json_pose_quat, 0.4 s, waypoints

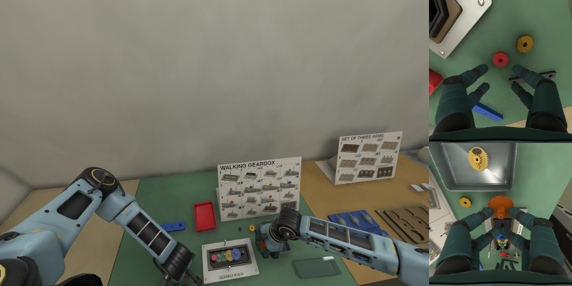R 337 -140 87, -5 16 -99, -95 -32 0, 23, tips 18 -19 131, 19 20 132, -19 6 127, -19 -7 128. L 213 166 47, 5 13 -99, -93 36 0, 39, tips 18 27 131, 19 -28 131, -19 -28 131, -19 28 131. Base. Camera 136 16 780, 74 15 -66, 20 -98 0
{"right": {"position": [0.337, -0.140, 0.087], "rotation": [0.050, -0.810, 0.580, 0.070], "gripper": 0.023, "thumb": [0.018, -0.019, 0.131], "index": [0.019, 0.020, 0.132], "middle": [-0.019, 0.006, 0.127], "ring": [-0.019, -0.007, 0.128]}, "left": {"position": [0.213, 0.166, 0.047], "rotation": [0.058, -0.563, 0.824, 0.040], "gripper": 0.039, "thumb": [0.018, 0.027, 0.131], "index": [0.019, -0.028, 0.131], "middle": [-0.019, -0.028, 0.131], "ring": [-0.019, 0.028, 0.131]}, "base": [0.000, 0.000, 0.000]}

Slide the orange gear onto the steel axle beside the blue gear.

{"right": {"position": [0.296, -0.041, 0.098], "rotation": [0.052, -0.810, 0.580, 0.072], "gripper": 0.008, "thumb": [0.018, -0.007, 0.128], "index": [0.019, 0.004, 0.126], "middle": [-0.019, 0.003, 0.126], "ring": [-0.019, -0.003, 0.126]}, "left": {"gripper": 0.038}}
